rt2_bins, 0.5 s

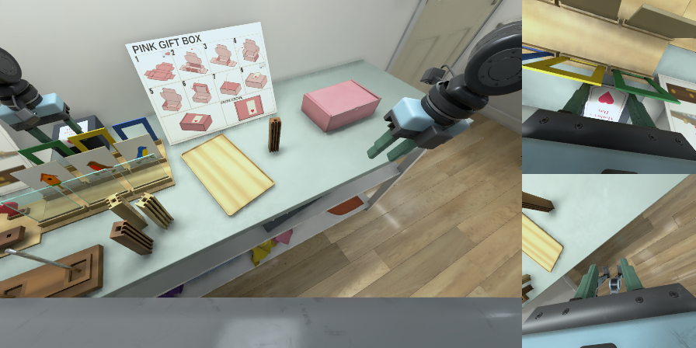R 485 -265 973, 13 21 -97, 3 -98 -21, 40. L 612 553 894, 3 1 -100, -47 88 -1, 65. Base. Head 0 53. Camera 194 0 1286, 60 0 -80, 0 -100 0

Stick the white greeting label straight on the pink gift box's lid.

0 128 128 128 128 128 128 162 129 128 130 128 128 128 117 128 128 128 128 128
